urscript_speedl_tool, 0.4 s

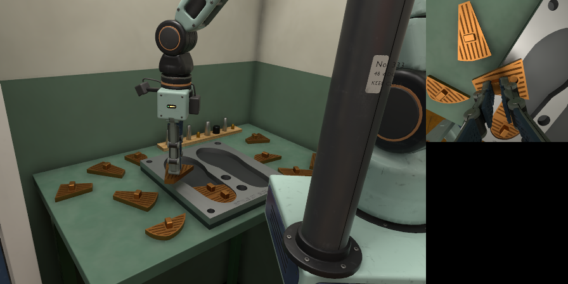R -69 341 659, 0 100 0, 8 0 100, 12. Base. Camera 1284, 2 39 92, 100 -5 0

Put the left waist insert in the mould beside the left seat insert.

speedl(in_tool([-0.103, 0.080, 0.001, -0.01, -0.01, 1.52]), a=5)
rq_move(255)
set_base([0.000, 0.000, 0.000])
